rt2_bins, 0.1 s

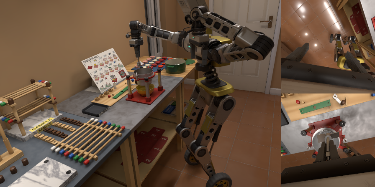R 396 -265 305, 0 -1 -100, -74 -68 1, 11. L 240 299 391, 0 0 -100, -8 -100 0, 110. Base. Camera 762 1197 709, -21 -88 -43, -95 28 -10

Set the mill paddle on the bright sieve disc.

0 124 140 126 128 128 128 255 128 128 128 128 128 128 0 128 128 128
